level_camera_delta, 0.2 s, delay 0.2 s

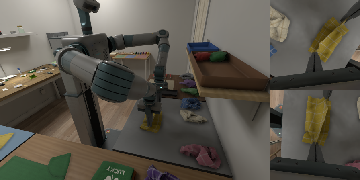R 63 565 614, 2 100 8, 95 0 -32, 2. L 144 560 808, -4 99 -15, -90 -10 -43, 2. Camera 1377, -2 46 89, 100 5 0

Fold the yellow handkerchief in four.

R513526494500502500498 L515531492505500498501
